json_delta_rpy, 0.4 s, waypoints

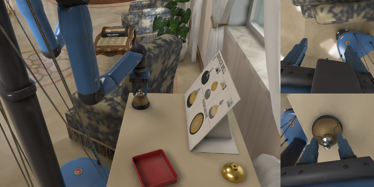R 389 -152 75, 0 0 -100, 61 -79 0, 46. L 384 485 134, 0 0 -100, 0 -100 0, 94. Base. Camera -293 -934 738, 55 63 -54, 74 -67 -4

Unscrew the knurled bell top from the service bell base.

{"right": {"position": {"x": 0.0, "y": 0.0, "z": 0.8}, "rotation": {"roll": 0.0, "pitch": -0.1, "yaw": 0.0}, "grip": 0.00}}
